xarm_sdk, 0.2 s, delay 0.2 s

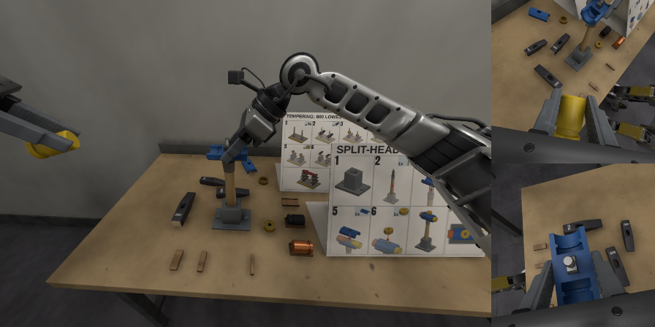R 460 -48 261, 17 61 -77, 96 -26 1, 46. L 423 219 341, 17 -62 -77, -97 -26 0, 31. Base. Head -12 35. Camera 126 -18 459, 80 -17 -58, -21 -98 0
right.set_servo_cartesian([460.0, -48.2, 260.8, 179.5, -39.3, 74.9])
right.set_gripper_position(355)
left.set_servo_cartesian([422.8, 218.6, 340.8, -179.9, -40.1, -75.1])
left.set_gripper_position(237)
base.move(0.0, 0.0, 0.0)
head.move(-12.0, 35.1)

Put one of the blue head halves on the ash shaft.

right.set_servo_cartesian([460.3, -48.8, 252.6, 179.5, -39.4, 75.0])
right.set_gripper_position(277)
left.set_servo_cartesian([422.6, 218.6, 341.0, -179.9, -40.1, -75.1])
left.set_gripper_position(1)
head.move(-11.9, 35.1)
